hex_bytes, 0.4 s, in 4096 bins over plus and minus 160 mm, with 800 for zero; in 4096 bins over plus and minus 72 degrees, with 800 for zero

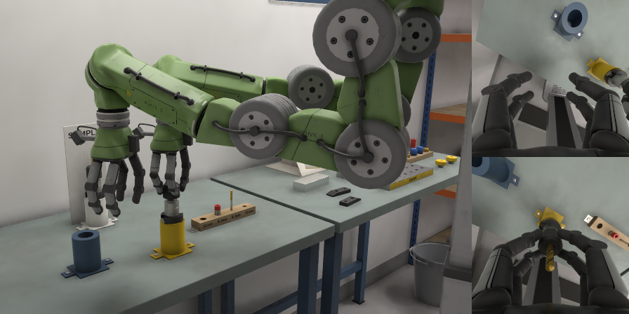R -146 342 1053, 0 100 0, 29 0 96, 20, tips 19 -18 145, 18 18 145, -18 18 145, -18 -17 145. L -226 315 879, 0 100 0, 31 0 95, 57, tips 18 37 147, 18 -37 146, -18 -36 146, -18 36 146. Base. Camera 1362, 0 25 97, 100 -1 0

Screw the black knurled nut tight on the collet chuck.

8037FB7F4809801559C818007E180980082580980082D8008007D780A8008008008008008008A6800800800800800800800800800800800800800800800
